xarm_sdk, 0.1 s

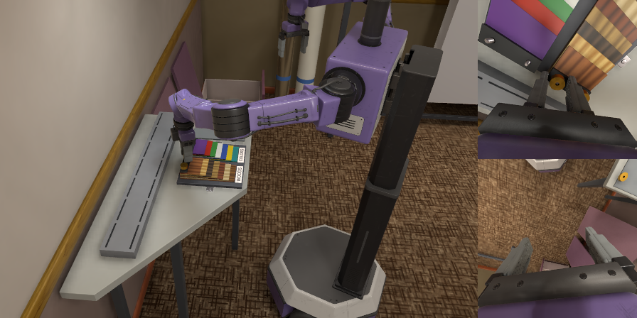R 383 -291 257, 0 0 -100, 62 79 0, 94. L 533 288 62, 0 0 -100, -73 68 0, 33. Base. Camera -114 1199 935, 34 -70 -63, -89 -45 2
right.set_servo_cartesian([382.9, -291.3, 257.3, 179.7, -0.1, 141.9])
right.set_gripper_position(850)
left.set_servo_cartesian([533.0, 288.3, 62.0, 179.8, 0.0, -133.0])
left.set_gripper_position(300)
base.move(0.0, 0.0, 0.0)

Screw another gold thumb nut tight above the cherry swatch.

right.set_servo_cartesian([382.9, -291.6, 257.2, 179.7, -0.1, 141.9])
left.set_servo_cartesian([532.9, 288.1, 62.1, 179.8, 0.0, -112.3])
